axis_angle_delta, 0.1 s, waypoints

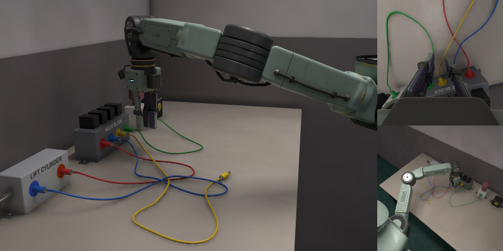R 799 -37 89, 0 0 -100, 37 93 0, 26. Base. Camera 408 936 380, 26 -93 -28, -96 -27 0

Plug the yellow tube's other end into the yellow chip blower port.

position: -6.4 3.4 0.0; rotation: -0.01 0.02 -1.00 23.5
base: 0.1 -0.1 0.0
